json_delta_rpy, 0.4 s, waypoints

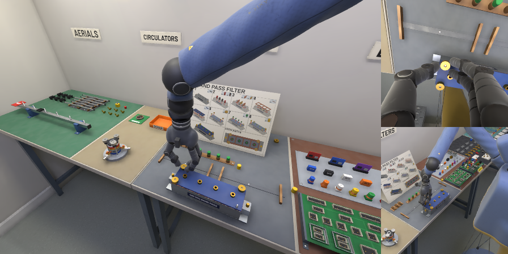R 559 200 94, 1 0 -100, 4 -100 0, 21, tips 0 -23 177, 15 21 178, -15 21 178. Camera 139 27 577, 78 27 -57, 32 -95 0

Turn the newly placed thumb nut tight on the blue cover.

{"arm": {"position": {"x": -2.1, "y": -0.4, "z": 0.2}, "rotation": {"roll": -0.3, "pitch": 0.5, "yaw": 47.6}, "thumb": {"thumb_x": 0.0, "thumb_y": -0.1, "thumb_z": -0.1}, "index": {"index_x": 0.0, "index_y": 0.2, "index_z": 0.0}, "middle": {"middle_x": 0.0, "middle_y": 0.1, "middle_z": -0.1}}}
